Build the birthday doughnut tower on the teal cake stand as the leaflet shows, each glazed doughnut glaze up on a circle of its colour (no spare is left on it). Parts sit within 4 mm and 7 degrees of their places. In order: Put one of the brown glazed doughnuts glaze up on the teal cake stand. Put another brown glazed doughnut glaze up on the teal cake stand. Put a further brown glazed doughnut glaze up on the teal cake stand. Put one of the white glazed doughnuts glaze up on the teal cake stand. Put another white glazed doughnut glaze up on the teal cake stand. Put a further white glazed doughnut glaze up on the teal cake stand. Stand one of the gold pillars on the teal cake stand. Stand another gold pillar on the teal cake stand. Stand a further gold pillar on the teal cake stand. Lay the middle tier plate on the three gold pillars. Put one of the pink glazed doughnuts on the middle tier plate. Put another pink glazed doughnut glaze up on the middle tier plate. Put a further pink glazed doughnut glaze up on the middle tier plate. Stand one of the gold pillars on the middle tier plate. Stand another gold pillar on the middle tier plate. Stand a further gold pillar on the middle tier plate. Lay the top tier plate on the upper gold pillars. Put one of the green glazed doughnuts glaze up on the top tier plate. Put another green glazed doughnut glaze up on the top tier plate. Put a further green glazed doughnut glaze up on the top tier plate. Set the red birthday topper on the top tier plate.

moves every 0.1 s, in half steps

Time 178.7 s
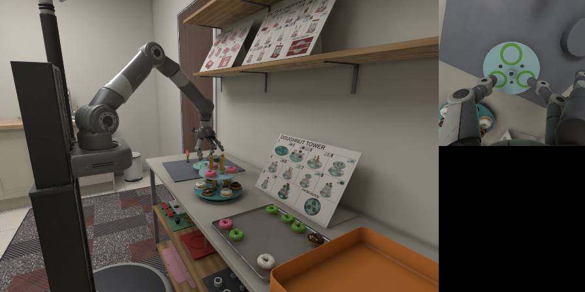C514 R480594579500600500562500578063t500457679i530623658m500543681r470623658e423463528

Rt500435477i500497501m500553486
Rt500458479i500495503m500539482r500498501
Ri500496502m500518489
hold
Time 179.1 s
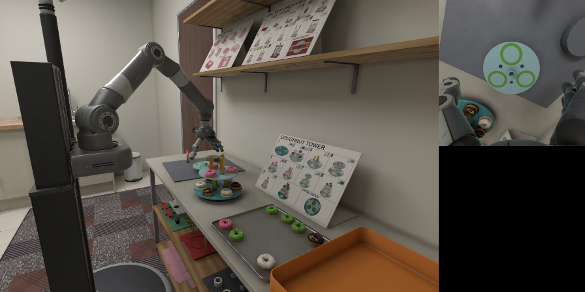C514 R480594579500600500562500578152t500384659i530619660m500614663r470619660e423463528

Rt500496497
hold
Rt500498498
R500504500t500507506i500494503m500494503r500494503
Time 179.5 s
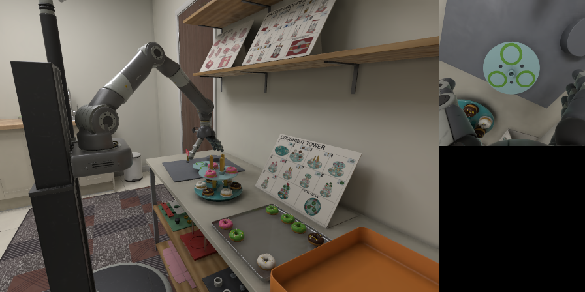C514 R480594579500600500562500578152t500381657i530618660m500618660r470619660e423463528

R501514498t500513511i500487508m500487508r500487508
R501526498t500513511i500487509m500487509r500487508
R501536498t500508506i500489508m500489508r500489508
R501542498t500507505i500495504m500495504r500495504
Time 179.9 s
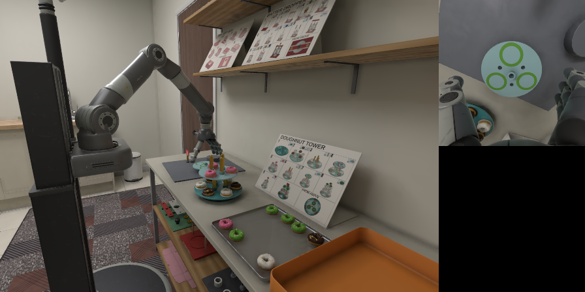C514 R480597579500600500562500578152t500391666i530606668m500606668r470607667e425466529

R500546500t500504503i500496503m500496503r500496503e505520516
R497544500t500504502i500499500m500499500r500500499
R499536502t500501501i500499501m500499501r500499501
R501526498r500499501
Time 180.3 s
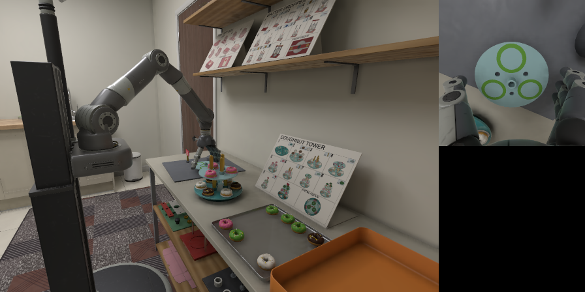C514 R480607579500600500562500578152t500397669i530602671m500602671r470603670e426471533

R501514498
hold
hold
hold
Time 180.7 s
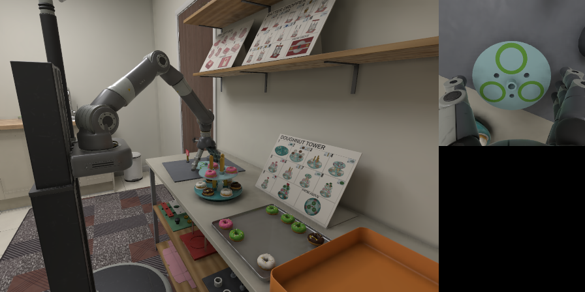C514 R481609579500600500562500578152t500396669i530602672m500602672r470602671e427471533

Rt500508505i500493504m500493504r500495503
Rt500515507i500486507m500486507r500488507
Rt500515506i500487506m500487506r500488506
Rt500512503i500488503m500488503r500488504
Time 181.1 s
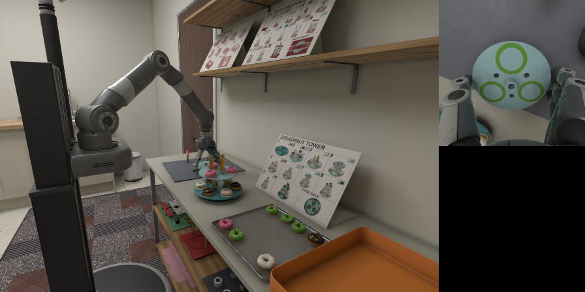C514 R481609579500600500562500578152t500407675i530591677m500591677r470593677e427471533

Rt500504501i500493501r500489501
Rt500487494i500495500m500499500r500494500
Rt500485493i500496500m500500501r500495500
Rt500492497i500499501m500496502r500500501
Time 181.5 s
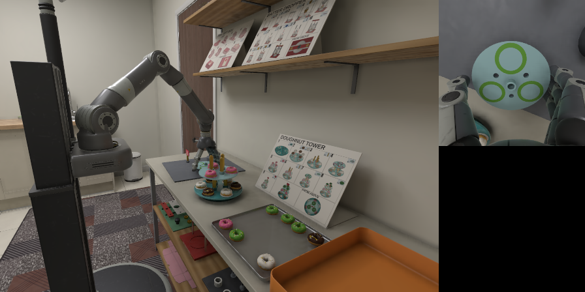C514 R481609579500600500562500578152t500401672i530583678m500588677r470582678e427471533

Rt500512506i500492501m500487502r500493501
Rt500521510i500490502m500484502r500490502
Ri500487501m500485501r500487501
Rt500516507i500490501m500486502
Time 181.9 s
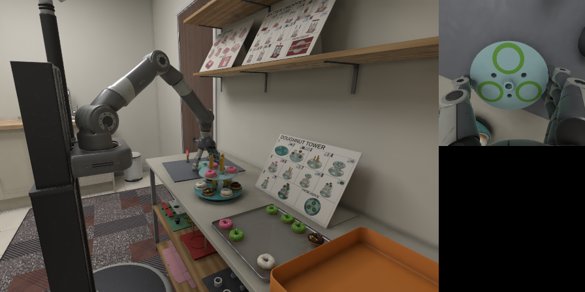C514 R481609579500600500562500578152t500405674i530575679m500580678r470575679e427471533

Rm500485502
Ri500493501m500487502
R498500499r500495501
R500486500
R501466498500502500500
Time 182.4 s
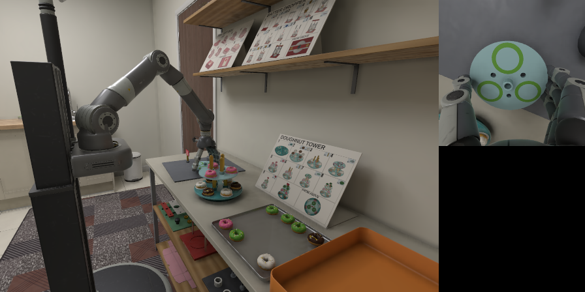C514 R480608578500600500562500578152t500404674i530574679m500579678r470574679e427471533

R503438490500504500500
R506420476500508500500
R513414457500514500500
R517418442500516500500
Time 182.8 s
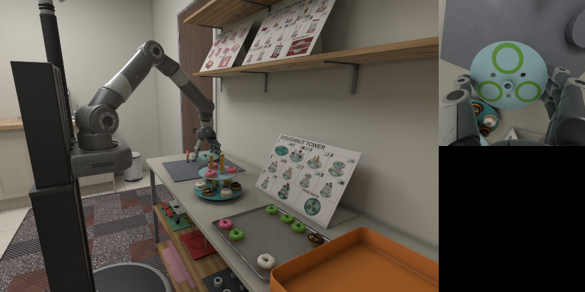C514 R481594575500600500566500575152t500404674i530574679m500579678r470574679e422461525

R521426427499518502500
R523436421499518502500t500515506
R525444416499518502500
R526450411499518502500
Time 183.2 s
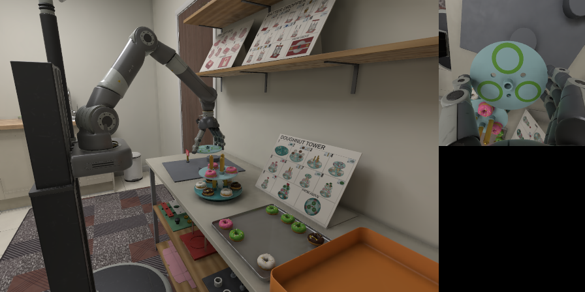C514 R486578559500600501575499566152t500404674i530574679m500579678r470574679e419450513

R525454408497516500500
R526460407497516500500
R528464405499518502500
R529468404499518502500m500486503e491480460
